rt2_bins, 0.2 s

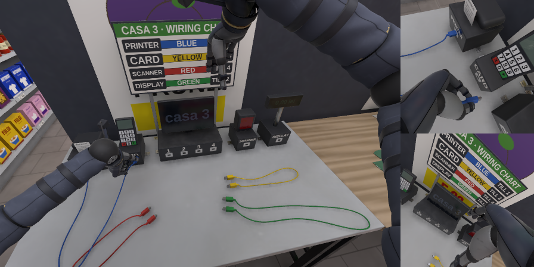R 560 -154 457, 0 0 -100, 100 0 0, 96, tips 15 -12 123, 21 106 124, 4 106 125, -13 107 122, -28 104 102. L 644 142 105, 47 -58 -66, -19 -80 57, 0, tips 15 -37 125, 16 -58 126, 6 -45 64, -10 -43 56, -22 -42 51. Base. Head -12 40. Camera 133 -18 631, 75 -16 -64, -21 -98 0

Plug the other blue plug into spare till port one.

0 128 128 128 128 128 128 0 128 128 128 128 128 128 128 128 128 128 128 128 128 128 128 125 109 126 101 136 132 254 128 128 128 128 128 128 128 128 128 128 128 128 128 128 128 128 128 128 128 128
